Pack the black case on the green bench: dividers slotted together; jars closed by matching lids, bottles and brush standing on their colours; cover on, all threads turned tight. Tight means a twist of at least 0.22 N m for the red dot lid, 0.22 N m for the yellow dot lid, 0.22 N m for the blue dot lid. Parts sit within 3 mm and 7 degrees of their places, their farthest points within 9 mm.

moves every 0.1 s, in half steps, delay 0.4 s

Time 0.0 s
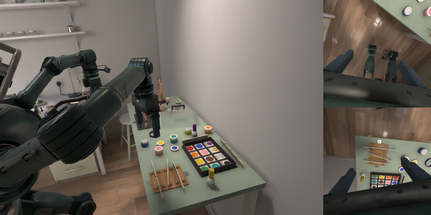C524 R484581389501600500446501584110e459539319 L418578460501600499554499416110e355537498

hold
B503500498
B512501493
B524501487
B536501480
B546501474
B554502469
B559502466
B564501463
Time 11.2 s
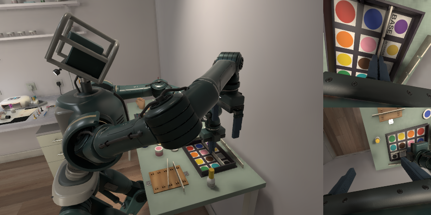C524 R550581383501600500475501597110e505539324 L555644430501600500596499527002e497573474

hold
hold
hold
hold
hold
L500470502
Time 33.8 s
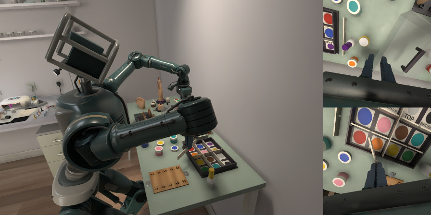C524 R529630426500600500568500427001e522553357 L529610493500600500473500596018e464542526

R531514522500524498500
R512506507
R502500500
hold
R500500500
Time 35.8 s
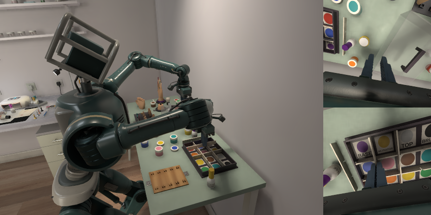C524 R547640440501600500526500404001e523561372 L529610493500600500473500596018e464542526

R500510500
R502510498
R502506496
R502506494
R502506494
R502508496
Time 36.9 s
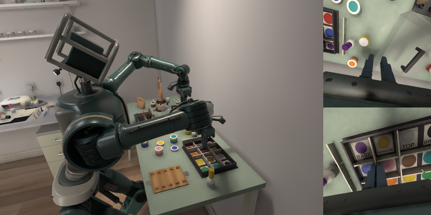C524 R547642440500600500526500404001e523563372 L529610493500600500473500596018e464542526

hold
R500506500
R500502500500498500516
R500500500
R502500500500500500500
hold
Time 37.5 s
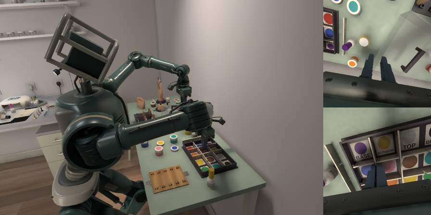C524 R547643440501600500526500404001e523563373 L529610493500600500474500596018e464542526

hold
hold
R500470500 L503500490502520502504
R501444492500502500500 L505500480502542502500
R509438463500508500500 L508500470504560502500
R515450431500516500500 L509500465504570502500e523500480
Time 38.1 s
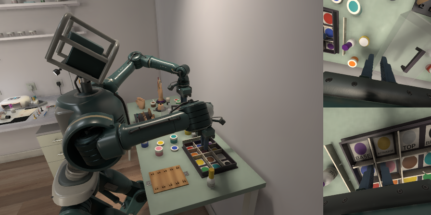C524 R547644440501600500527500404017e523563373 L529610493500600500473500596018e464542526

R520464409500522500500 L511500461504576504500e526500476
R521480403500522502500 L511500463504574504500
R523486399500524502500 L510502465504576504500
R523488397500524502500 L510500465502576506500
R521488399500524500500e480488420 L509500463502576506500
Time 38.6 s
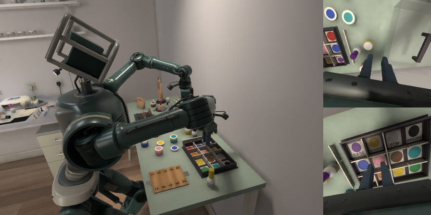C524 R549631430501600500519500402017e522555360 L531610486499600503520497598022e469543522

R521488401500524500500e477490426 L509500465504574506500
R521486401500522500500e475496428 L510502465504574506500
R523488399498522502500e473500432 L510504465501574508500
R523488397498524502500e470502436 L508510467501576510500
R523486399500524500500e470504440 L508514472501574510500
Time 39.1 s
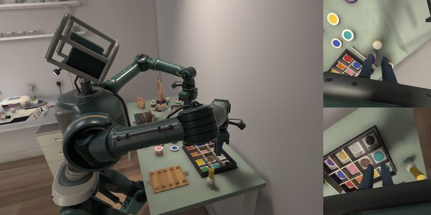C524 R555627403501600501497501400017e517552337 L533610477498600507579497562022e476545516

R523488401500522500500e470516440 L508520474501574508500
R523488399498524500500e470524442 L508526476501576510500
R521488399498524500500 L506530476501576510500
R523486401500522500500 L506532476501574512500
R520488413500520500500 L506530478501574512500
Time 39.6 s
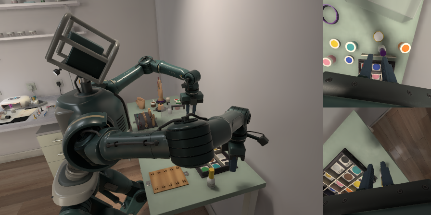C524 R561624376500600501476501403017e509553320 L536612468497599511600504498022e482549509

R515492429498516500500 L506530478501574512500
R509496463498510500500 L506530478501574512500e516516477
R503498486 L506530478501572514500e516516473
L505526480501564512500
L505520486501552510500
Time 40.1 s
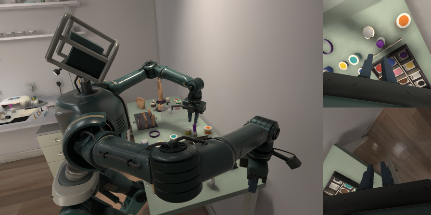C524 R566620351500600501456501410017e502558310 L537620462496599515575513435022e487555504

R500500502 L503510492500530506500
hold
L500500500
hold
L500504500500500500493
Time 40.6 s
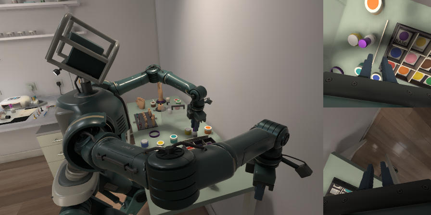C524 R567620348500600500454500411017e502558309 L539627457495598519527520406022e490559499

L500522504
L497544510
L495564514
L495568514
L497558510
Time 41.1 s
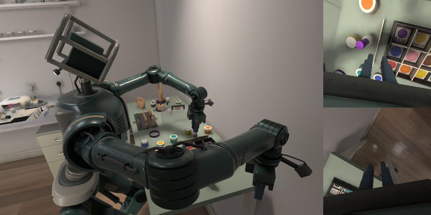C524 R567620348500600500454500411017e502558309 L539627457495598519525519405015e490560499

L500540506
L500520504
hold
hold
L500500500500500498485
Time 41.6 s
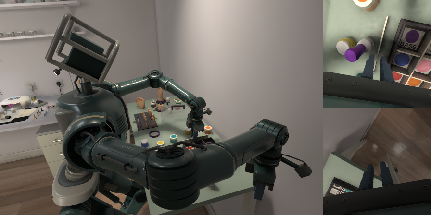C524 R567620348500600500454500411017e502558309 L538643460495598519525519405015e491567501

hold
hold
hold
hold
hold
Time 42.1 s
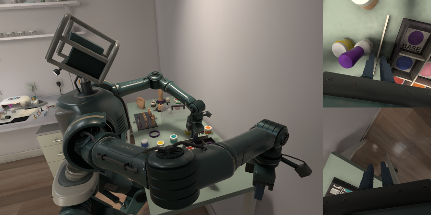C524 R567620348500600500454500411017e502558309 L538645461496598519525519405006e491568501

L502474494
L505448484
L511438457496500500500
L517448431492500499500
L520462415490500497500
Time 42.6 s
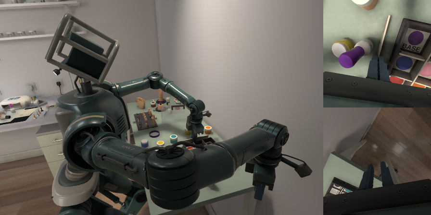C524 R567620348500600500454500411017e502558309 L538643460496598519525519405002e491567501

L523476407490498497500e517492433
L525488402488498497500e517504427
L527500402488500495500e515516427
L525516402488500495500e511526425
L523524407488500495500
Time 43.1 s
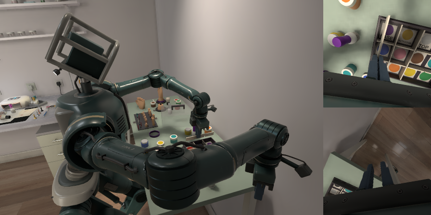C524 R567620348500600500454500411017e502558309 L542630442497599512526513404002e494563489

L520524419488500497500
L516522437490500497500
L509512465
L503504488
hold
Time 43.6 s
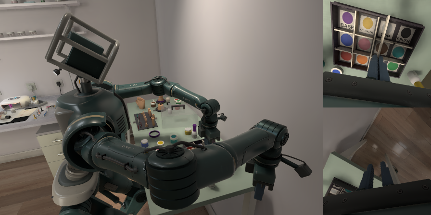C524 R567620348500600500454500411017e502558309 L548634417499600502527502404002e496569469

hold
hold
L498508498
L498514496500500498500
L498514496
